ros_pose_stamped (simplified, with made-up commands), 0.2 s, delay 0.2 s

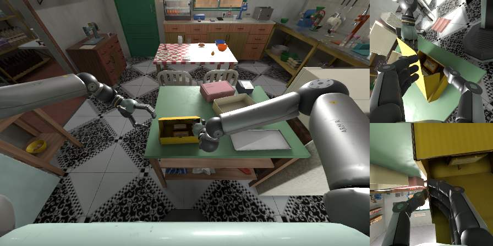R 594 -79 127, 86 6 -51, -5 100 4, 0, tips 0 -12 145, 23 3 146, 0 5 145, -23 5 147. L 542 177 209, -23 -80 -55, -49 58 -64, 52, tips 0 36 145, 23 -34 147, 0 -35 147, -23 -34 147. Base. Head 0 49. Camera 133 1 661, 66 0 -75, 0 -100 0
right_pose: {position: {x: 0.5941, y: -0.0792, z: 0.1269}, orientation: {x: -0.014, y: 0.868, z: 0.029, w: 0.495}}
right_gripper: {position: 0.0000}
right_thumb: {thumb_x: 0.0000, thumb_y: -0.0120, thumb_z: 0.1446}
right_index: {index_x: 0.0230, index_y: 0.0027, index_z: 0.1463}
right_middle: {middle_x: 0.0000, middle_y: 0.0045, middle_z: 0.1454}
right_ring: {ring_x: -0.0230, ring_y: 0.0047, ring_z: 0.1467}
left_pose: {position: {x: 0.5424, y: 0.1770, z: 0.2088}, orientation: {x: 0.179, y: -0.862, z: 0.419, w: 0.221}}
left_gripper: {position: 0.0524}
left_thumb: {thumb_x: 0.0000, thumb_y: 0.0356, thumb_z: 0.1450}
left_index: {index_x: 0.0230, index_y: -0.0341, index_z: 0.1465}
left_middle: {middle_x: 0.0000, middle_y: -0.0345, middle_z: 0.1469}
left_ring: {ring_x: -0.0230, ring_y: -0.0342, ring_z: 0.1467}
base: {forward: 0.0000, left: 0.0000, turn_left: 0.000}
head: {pan: -0.002, tilt: 0.850}

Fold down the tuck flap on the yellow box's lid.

right_pose: {position: {x: 0.5946, y: -0.0790, z: 0.1263}, orientation: {x: -0.013, y: 0.868, z: 0.030, w: 0.495}}
right_thumb: {thumb_x: 0.0000, thumb_y: -0.0010, thumb_z: 0.1399}
right_index: {index_x: 0.0230, index_y: -0.0026, index_z: 0.1436}
right_middle: {middle_x: 0.0000, middle_y: 0.0015, middle_z: 0.1436}
right_ring: {ring_x: -0.0230, ring_y: -0.0044, ring_z: 0.1426}
left_pose: {position: {x: 0.5455, y: 0.1715, z: 0.2117}, orientation: {x: 0.201, y: -0.820, z: 0.448, w: 0.296}}
left_gripper: {position: 0.0533}
left_thumb: {thumb_x: 0.0000, thumb_y: 0.0367, thumb_z: 0.1450}
left_index: {index_x: 0.0230, index_y: -0.0344, index_z: 0.1465}
left_middle: {middle_x: 0.0000, middle_y: -0.0348, middle_z: 0.1469}
left_ring: {ring_x: -0.0230, ring_y: -0.0338, ring_z: 0.1467}
head: {pan: 0.000, tilt: 0.849}
